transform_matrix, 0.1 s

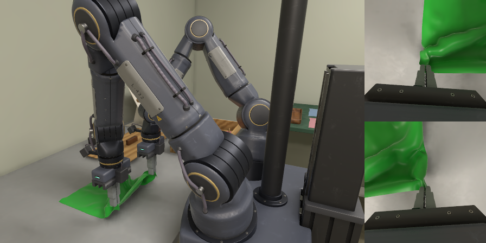R 385 -54 68, 0 0 -100, 1 -100 0, 2. L 384 150 69, 0 0 -100, 0 -100 0, 2. Base. Camera -66 627 510, 42 -86 -30, -90 -44 1
right matrix: 1.000 0.006 0.002 0.385 0.006 -1.000 -0.002 -0.054 0.002 0.002 -1.000 0.068; gripper: 0.002
left matrix: 1.000 0.000 0.005 0.384 0.000 -1.000 0.004 0.150 0.005 -0.004 -1.000 0.069; gripper: 0.002
base: 0.000 0.000 0.000

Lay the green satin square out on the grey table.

right matrix: 1.000 0.004 0.002 0.360 0.004 -1.000 -0.003 -0.055 0.002 0.003 -1.000 0.043; gripper: 0.003
left matrix: 1.000 0.000 0.004 0.359 0.000 -1.000 0.004 0.151 0.004 -0.004 -1.000 0.044; gripper: 0.003
